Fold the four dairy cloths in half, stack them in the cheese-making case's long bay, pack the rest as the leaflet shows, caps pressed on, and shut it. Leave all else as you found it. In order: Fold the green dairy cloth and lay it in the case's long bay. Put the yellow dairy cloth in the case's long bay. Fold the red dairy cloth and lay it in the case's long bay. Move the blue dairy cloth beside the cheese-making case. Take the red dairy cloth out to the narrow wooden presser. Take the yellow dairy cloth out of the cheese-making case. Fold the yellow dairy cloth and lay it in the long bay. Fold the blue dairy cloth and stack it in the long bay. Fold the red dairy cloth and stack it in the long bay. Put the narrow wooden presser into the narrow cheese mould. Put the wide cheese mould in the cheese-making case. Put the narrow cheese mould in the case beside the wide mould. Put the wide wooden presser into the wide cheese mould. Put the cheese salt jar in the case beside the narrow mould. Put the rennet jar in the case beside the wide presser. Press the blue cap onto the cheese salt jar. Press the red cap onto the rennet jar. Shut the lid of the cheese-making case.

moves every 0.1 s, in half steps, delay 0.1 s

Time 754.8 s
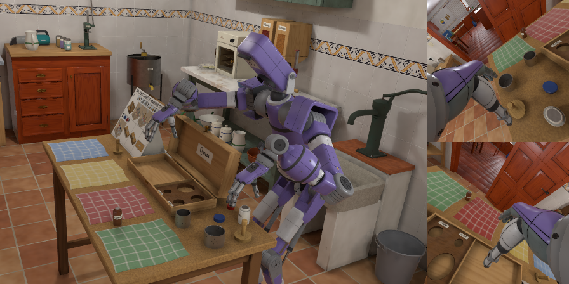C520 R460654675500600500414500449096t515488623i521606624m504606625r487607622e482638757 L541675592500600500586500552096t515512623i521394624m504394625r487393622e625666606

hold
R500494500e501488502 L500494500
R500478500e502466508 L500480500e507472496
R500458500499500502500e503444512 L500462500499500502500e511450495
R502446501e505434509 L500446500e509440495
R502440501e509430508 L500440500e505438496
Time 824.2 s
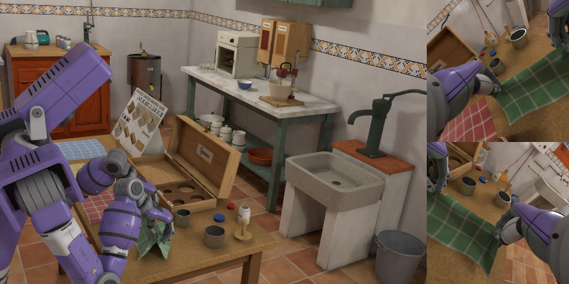C520 R472696556499600500592501539000t517550620i521563625m504558623r488557621e440697491 L455696597499600500408500461000t516443621i521430625m504434625r487437622e377694607

R517476509500490500500m500494498 L502474501500490500500
R517476509500490500500i499481493 L502474501500490500500
R513478509500492500500e534480502 L503478503500490500500
R511480507500492500500t502518490e541476492 L502482501500492500500
R510486505500494500500i500480493e531480491 L501486502500494500500
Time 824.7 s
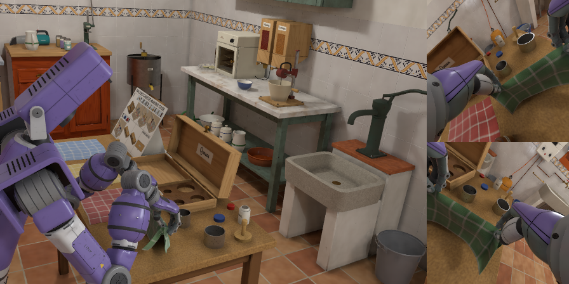C520 R476689558499600500588501547000t517550620i520563625m503557624r488556621e446693494 L455689597500600500412500453000t516443621i521430625m504434625r487437622e383692607

R507490502e514490498 L501490502e509492508
Rr500499501 Le505494509
Rt502519490 L500500500
Rm501494497r500499500
hold
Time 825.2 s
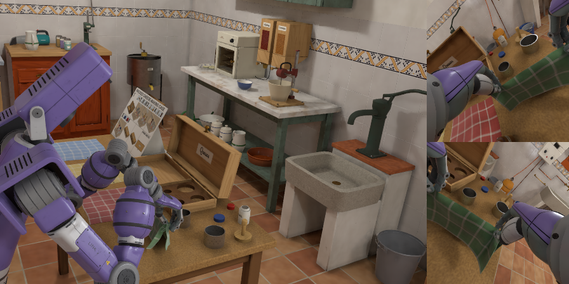C520 R478687559499600500587501550000t517549620i521562626m503557624r488556622e451691493 L455687598500600500413500451000t516443621i521430625m504434625r487437622e385691608

Ri499480492
R501500502500498500500
hold
hold
hold
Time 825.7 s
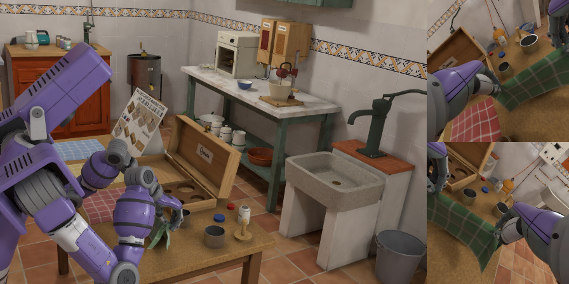C520 R478687559499600500586501550000t518549620i521562626m504557624r488555621e451690493 L455687598500600500413500451000t516443621i521430625m504434625r487437622e385691608

hold
hold
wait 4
R500494500e520486490 L502492499e502480529
R502486501e540470482 L502484501e504460557
R505474503e558452479 L503476503e509448566
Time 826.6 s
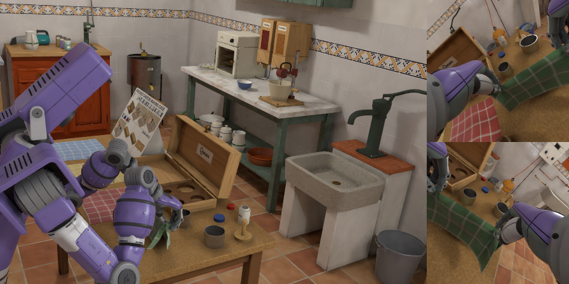C520 R478686559499600500586501550000t518549620i521562626m504557624r488555621e452689493 L455686598500600500413500451000t516443621i521430625m504434625r487437622e385689610

R505468503e565442479 L505470503e514442562
R505464503e558442485 L505466503e518442553
R507464502e549444490 L506464505e518444545
R507464502e542446494 L504462505e518446539
R505466503e534452496 L505466503e515452531
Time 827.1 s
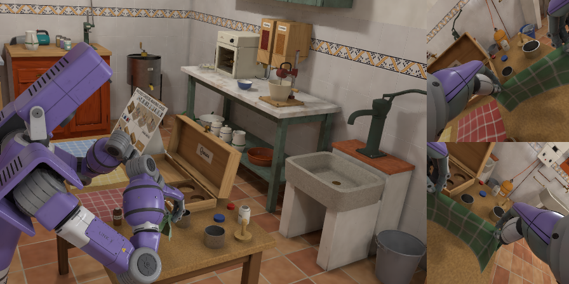C520 R479678560500600500586500550000t518549620i521562626m504557624r488555621e467675488 L457678598500600500413500451000t516443621i521430625m504434625r487437622e389675625

R503472503e523464499 L502474501e512464519
R502484501e513480500 L502484501e507480510
Re506492500 Le504490505
R500498500 L500498500
hold
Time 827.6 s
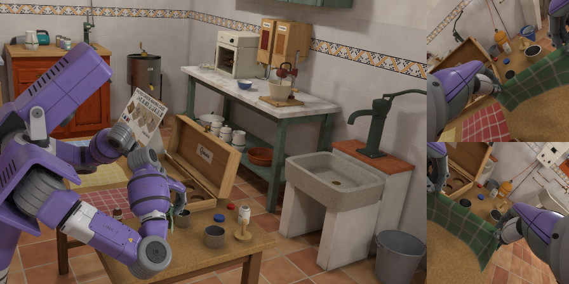C520 R480673560499600500586501550000t518549620i521562626m504557624r488555621e473667488 L457672599500600500413500451000t516443621i521430625m504434625r487437622e391667630

hold
hold
hold
hold
hold
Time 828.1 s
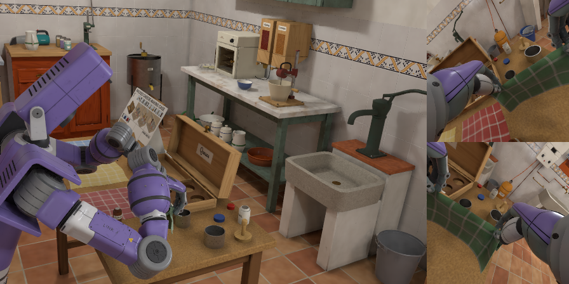C520 R480672560499600500586501550000t518549620i521562626m504557624r488555621e473667488 L457672599500600500413500451000t516443621i521430625m504434625r487437622e391667630

hold
B500503500
B500506500
B500509500
B500512500
